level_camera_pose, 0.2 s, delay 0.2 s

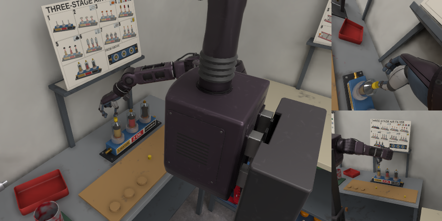R -226 657 894, 0 100 -1, -100 0 2, 27, tips 13 20 105, 20 59 106, 5 59 105, -8 34 55, -18 33 50. Base. Camera 852, 1 58 82, 100 -2 0
R443664473500600499400500502027t500500500i500500500m500500500r500500500l500500500 B500500500

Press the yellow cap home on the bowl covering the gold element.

R444668473500600500400500502026t500501499i500501500
